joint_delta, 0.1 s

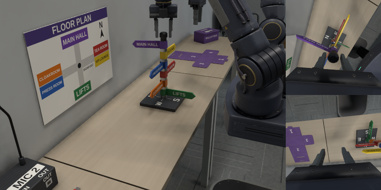R joints 1 9 -9 96 -19 73 -5, 411 -342 1067, 0 0 -100, 0 100 0, 52. L joints -35 43 4 71 -19 80 154, 473 -52 1067, 0 0 -100, -94 -34 0, 45. Torso joints 517. Base. Camera 17 1063 1381, 41 -80 -44, -90 -44 -4

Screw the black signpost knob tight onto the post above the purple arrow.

L500501501499499502496460 B500500500
